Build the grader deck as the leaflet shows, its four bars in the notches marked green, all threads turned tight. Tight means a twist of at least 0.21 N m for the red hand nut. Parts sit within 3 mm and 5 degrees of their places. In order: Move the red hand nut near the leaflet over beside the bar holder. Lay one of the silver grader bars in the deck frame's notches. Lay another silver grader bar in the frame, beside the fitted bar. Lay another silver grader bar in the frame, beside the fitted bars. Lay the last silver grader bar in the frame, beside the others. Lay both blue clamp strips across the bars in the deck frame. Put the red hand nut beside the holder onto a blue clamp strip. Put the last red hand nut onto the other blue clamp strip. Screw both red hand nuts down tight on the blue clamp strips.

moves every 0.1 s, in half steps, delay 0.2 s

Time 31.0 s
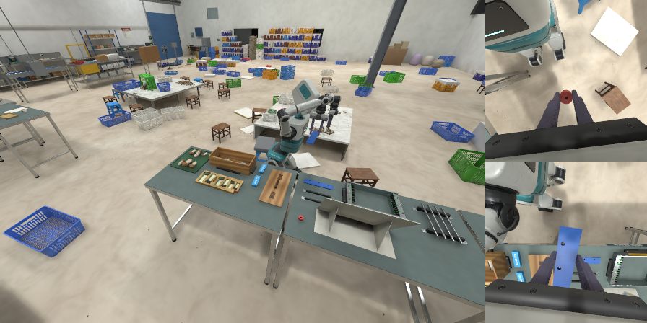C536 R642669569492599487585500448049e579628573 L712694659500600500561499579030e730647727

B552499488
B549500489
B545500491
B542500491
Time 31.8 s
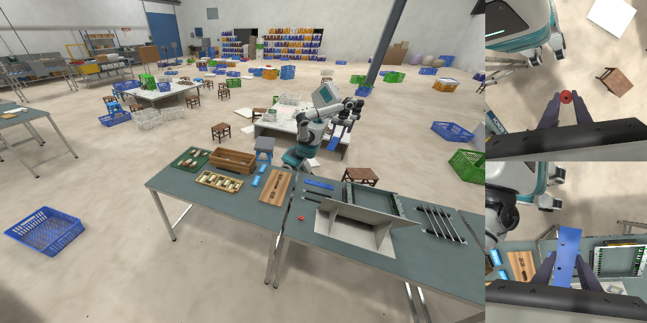C536 R673669542491599488581500442049e609628553 L750694627500600500566500575030e769647696

B524500495
B520500496
B516500497
B512500497
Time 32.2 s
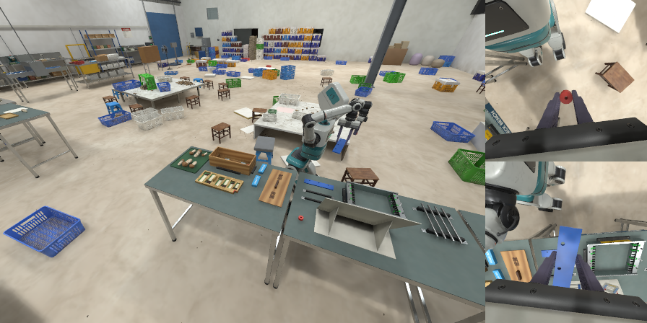C536 R681669534491599488580500440049e617628546 L760694618500600500567500574030e780647687

B507500498
B503500499
hold
hold
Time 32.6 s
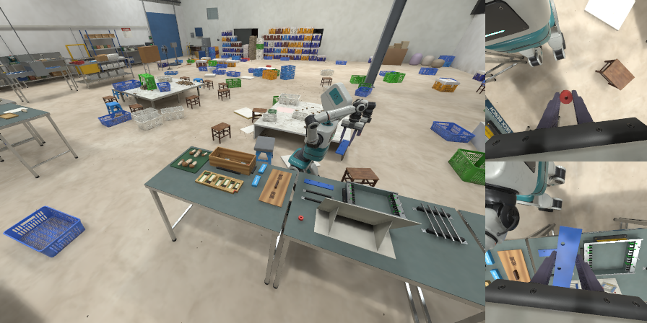C536 R685669531491599488580500440049e621628544 L764694614500600500568499573030e785647683

hold
hold
B502500496
B508500486
B515500473
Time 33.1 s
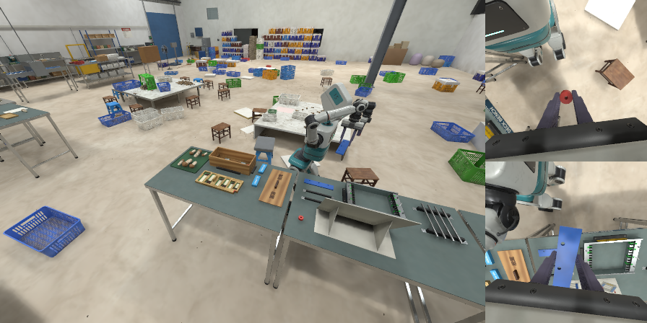C536 R685669531491599488580500440049e621628544 L764694614500600500568499573030e785647683

B522499461
R500500497 B529499450
R498500499 L500500497 B534498440
B537498433
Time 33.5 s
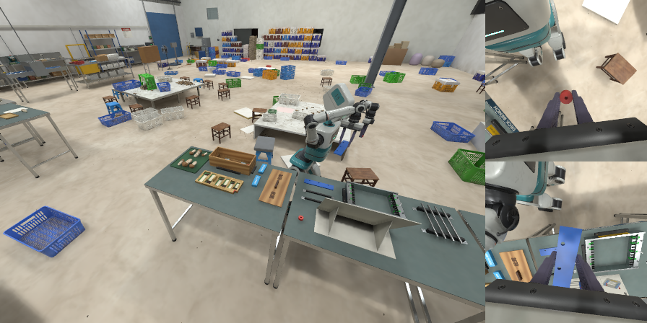C536 R682668527490599489575500434049e619629544 L766694604501600500573500568030e792647671

R498500499 B540497428
B542497425
L498500499 B543497424
B541497425
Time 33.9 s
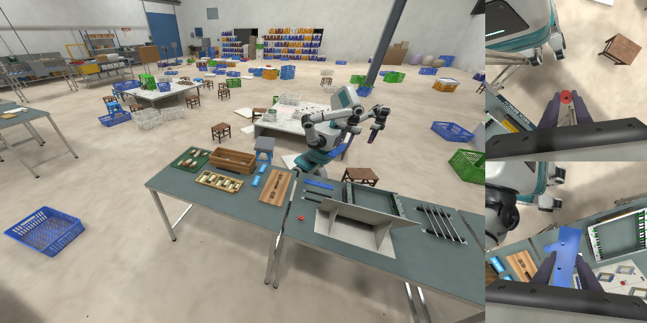C536 R672668517488599491561500421049e613629546 L770694576500600500585500552030e809647636

B539497429
B536498435
B532498443
B527499452
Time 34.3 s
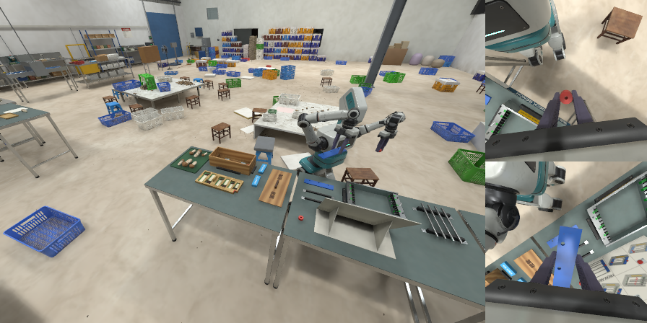C536 R659668508487599494541500409049e608629550 L768694543500600500595499532030e819647593

B520499463
B513500475
L502500504 B506500488
R504498501 B503500493
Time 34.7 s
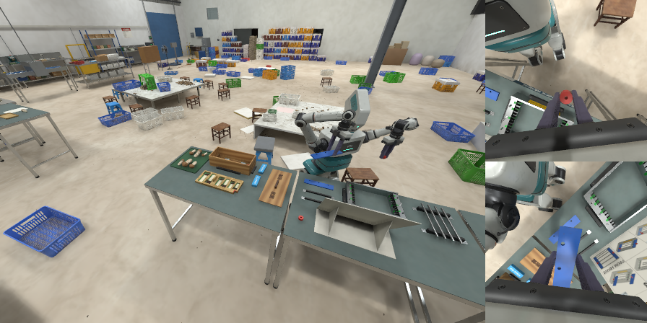C536 R649669504486599496527500404049e605629553 L762694522501600500599499517030e820647564

B503500486
R500500500 B507500472
B510500457
R496500499 B513499446
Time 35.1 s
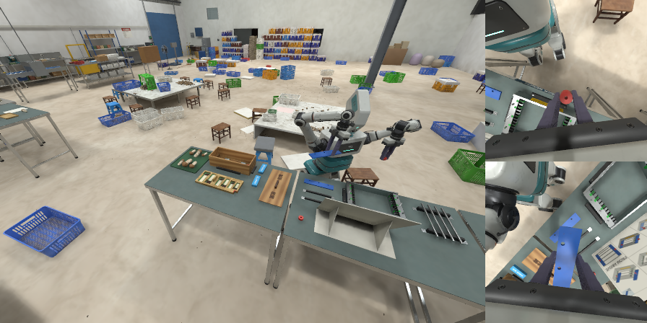C536 R647668504485599496523500403049e605628555 L760694518500600500599500513030e820647558

R497500500 L498500499 B516499437
B517499431
B518499427
B518499426
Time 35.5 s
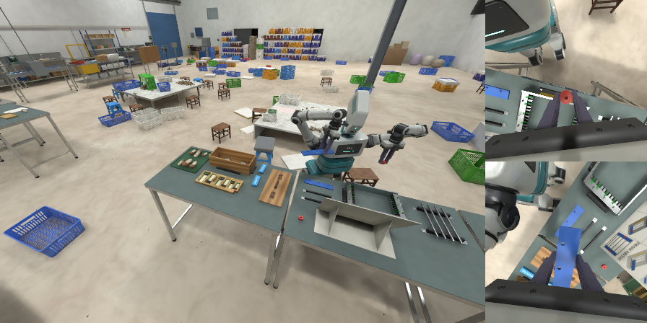C536 R634668509485599499508500400049e601629565 L749694505500600500600500498030e814647535

B517499428
B516499433
B514499440
B512499449
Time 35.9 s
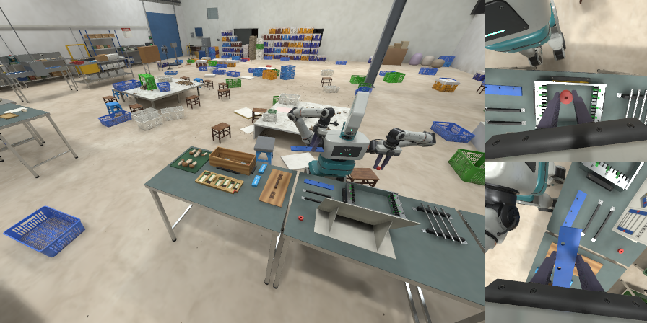C536 R619669519486599502486500401049e599629581 L730694490501600500597499476030e801647505

B509499461
B506500475
B502500488
R504498498 L503498500
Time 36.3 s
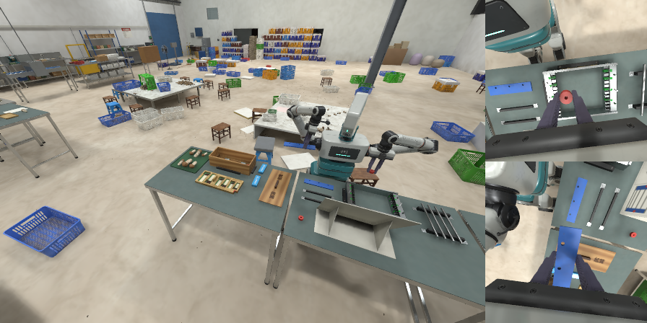C536 R610669528486599504471500404049e600629593 L715694482501600500592499461030e787647485

hold
hold
R498500499
hold
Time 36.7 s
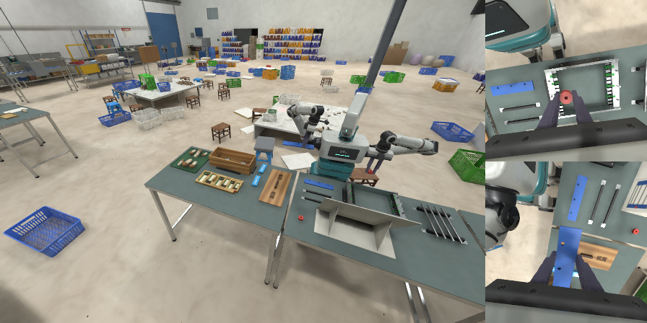C536 R609668529486599505469500405049e600628594 L713694481500600500591499459030e785647483

hold
hold
R497504503500496500500 L513506498500490500500
R493510505500492500500 L529516494500476500500
R488520508500486500500 L553528485500458500500
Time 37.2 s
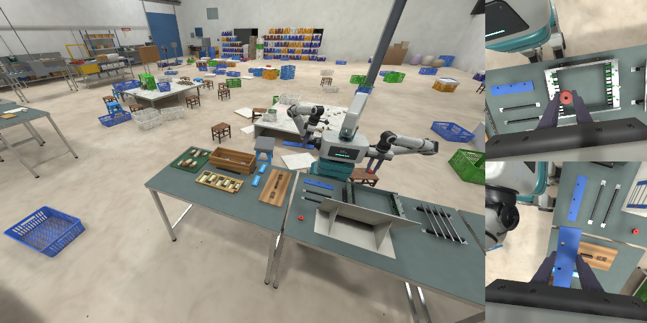C536 R609668529486599505469500405049e600628594 L713694481500600500591500459030e785647483

R484530512500482500500 L572538481500444500500
R477540517502474501500 L584542480500436500500e578538529
R470546522502468501500 L587544480500434500500e576540535
R466552523500464500500e463548534 L585544479500432500500
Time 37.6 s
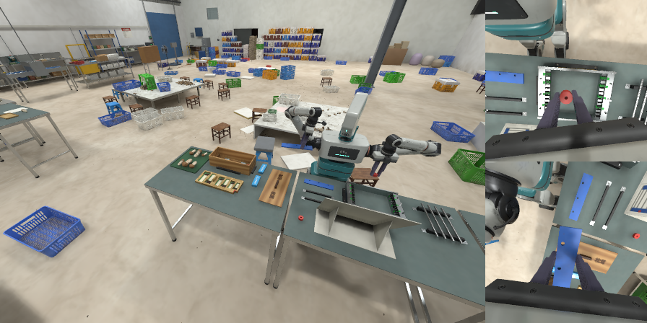C536 R607672530486599503476500403049e596632596 L721698479500600500598500481030e795652486

R466554523500464500500e476544543 L585544479500432497500
R466554523502464501500e482544542 L588544479500432497500
R466554523502464501500e483546541 L588546479500432500500
R466554523502464501500e483550541 L585546479500434500500
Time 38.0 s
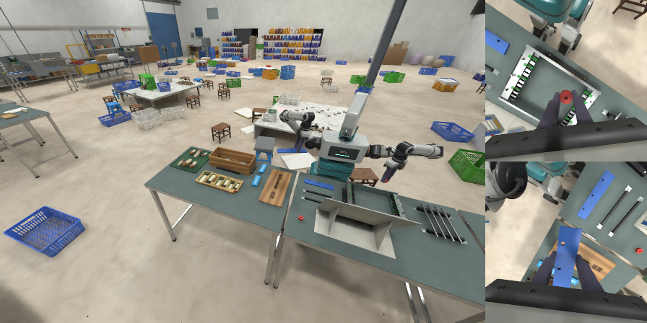C536 R600684536486599499504500400049e588643604 L742709474500600500593500537030e812662494

R466554523502464501500e481556539 L585544479500434497500
R466554523500464500500e487558539 L585546479500432497500
R466554523500464500500e493558542 L586550477498432499500
R468552525500464503500e504548544 L588556479498432499500
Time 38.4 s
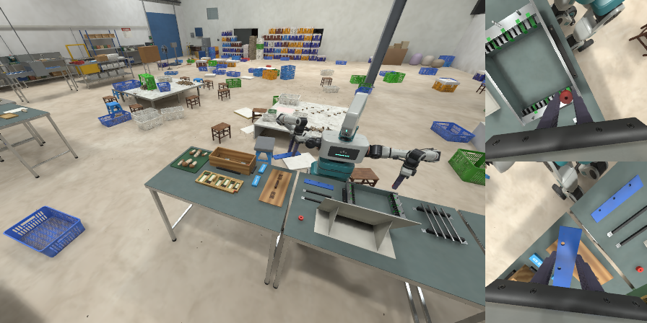C536 R592696541486599495531500405049e583655612 L761719469499600500563500578030e824677503

R469554523502464504500e520530550 L586560477500434497500
R469554523502464501500e530518550 L581560478500438497500
R469550523502466501500e527520545 L571558480500446497500
R473542522502472501500 L545550489498466499500
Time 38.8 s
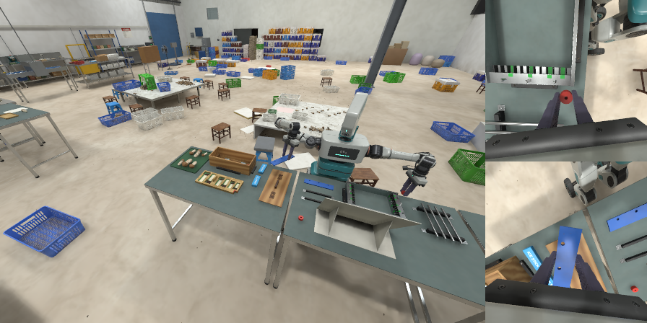C536 R586707545488599491553499415049e584665622 L777730466499600500522500597030e830692513

R480534517502478501500 L518542495498486499500
R485524511500484500500 L503532497
R491514508500490500500 L498526499500500500516
L500514500
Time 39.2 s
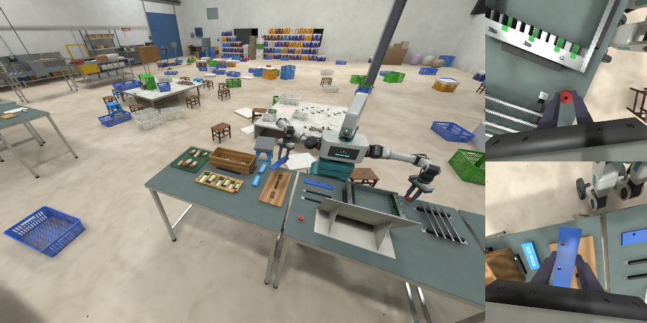C536 R579718550490599489573500432049e589670630 L790743463500600500489500599030e832699520

R500500500
hold
L500502500
hold
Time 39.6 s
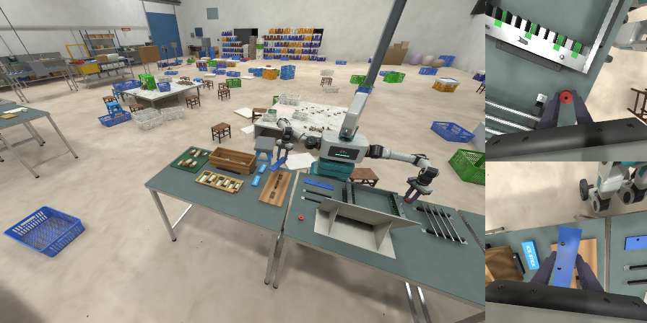C536 R578720551490599489576500435049e590670631 L790746462500600500489500599033e832700521

hold
hold
L500484500
L500464497
L501436487498492499500
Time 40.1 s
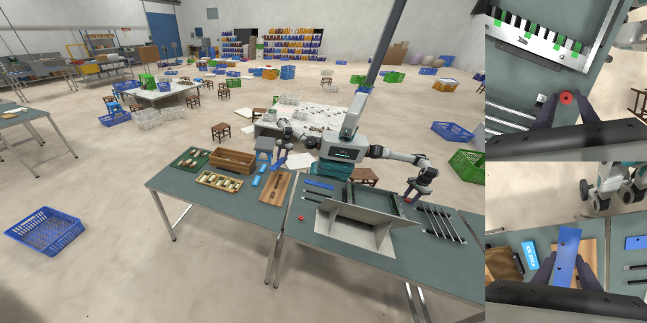C536 R578720550490599489576500435049e590670631 L790746462500600500489500599046e832700521

L501416474500480500482
L501420453500464500500
L503440433500450500500
L503472420500442500500
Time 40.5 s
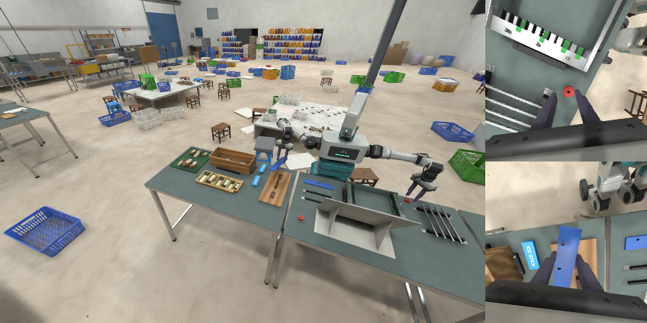C536 R578720551490599489576500435049e590670631 L790734460500600500482500598046e831695516

L504496416500438500500
L504516416498438499500
L503528418498438499500
L505536422498440499500
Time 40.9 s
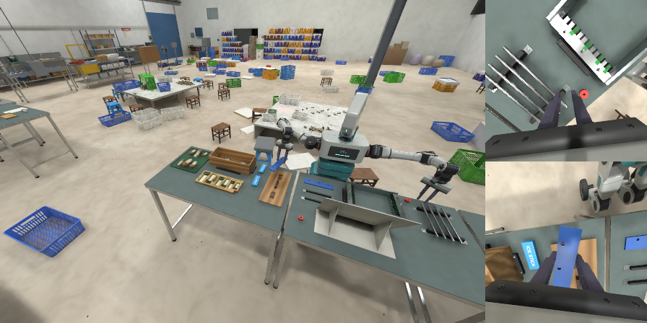C536 R578720550490599489576500435049e590670631 L790726444499600501444499583028e826683505

L505538427498446499500e468476461
L503530444498460499500
L502518464497474500500
L503510484497488500500
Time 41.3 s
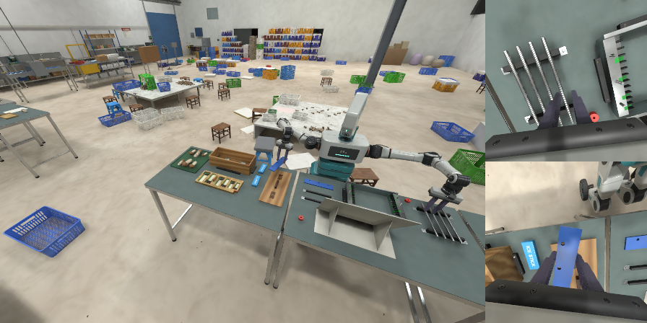C536 R578720550490599489576500435049e590671631 L791732427500600501414499551028e818678495

hold
hold
hold
hold
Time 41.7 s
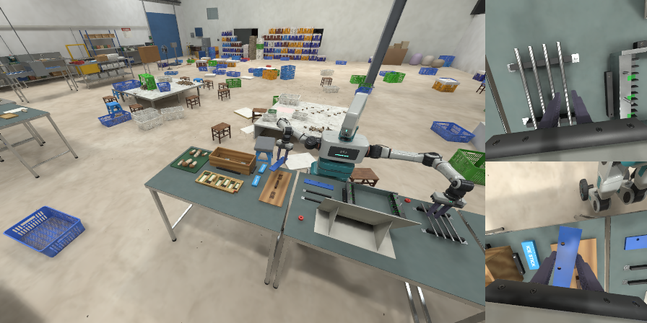C536 R578720550490599489576500435049e590671631 L792735422500600500408500540028e816677492

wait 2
L498516499
L500532497
L501536498
L500532500
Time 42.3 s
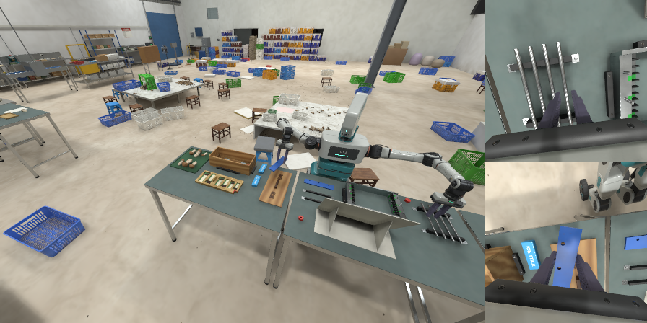C536 R578720551490599489576500435049e590671631 L791736422500600500408500540028e816677492

L499520502
hold
hold
L500500500498498499472
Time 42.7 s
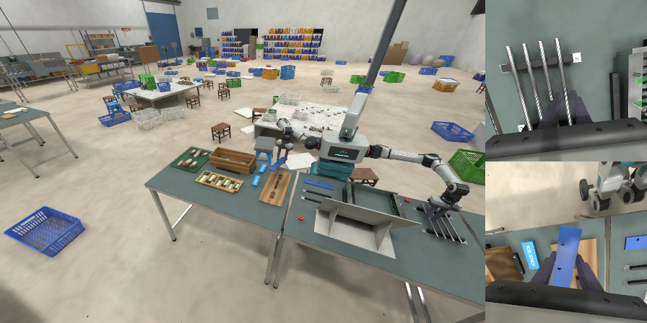C536 R578720550490599489576500435049e590671631 L791742422500600500408500540028e817679492

hold
L501500498500500500500
hold
L500500500
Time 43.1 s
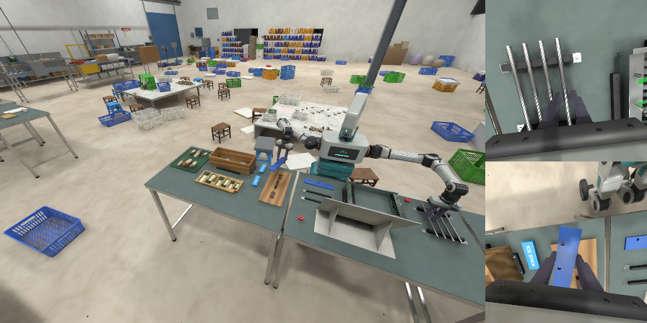C536 R578720550490599489576500435049e590671631 L791743422501600499408501539028e817679493

hold
hold
hold
L500484500
L496464502500502500500
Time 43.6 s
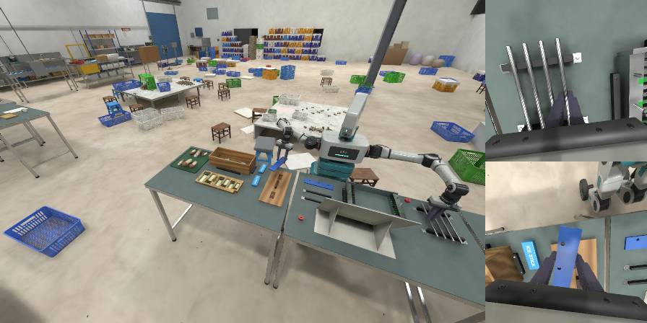C536 R578720550490599489576500435049e590671631 L791743422500600500408500540011e817679493

L479440508500514500500
L457426516501528498500
L429436526501544498500
L409456534503556500500e482472490
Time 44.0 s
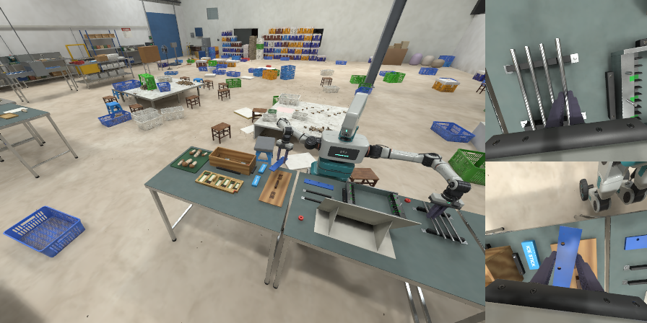C536 R578720550490599489576500435049e590671631 L790735423500600499410500544011e817677493

L400474538503562500500
L400484538503562500500
L400494538503562500500
L400498538503562500500
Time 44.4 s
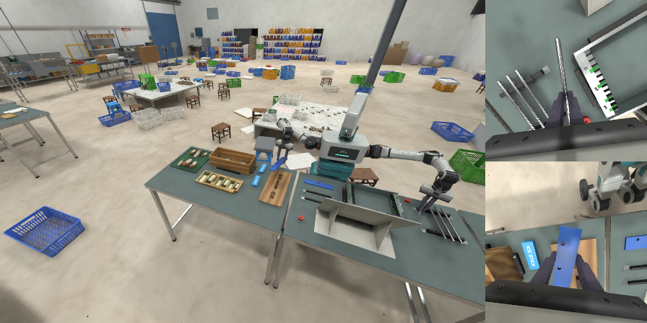C536 R578720550490599489576500435049e590671631 L775725428501600500429501570011e813672490

L400500538500562500500e463478476
L399500536500562500500
L400500538500562500500
L400506538503562500500
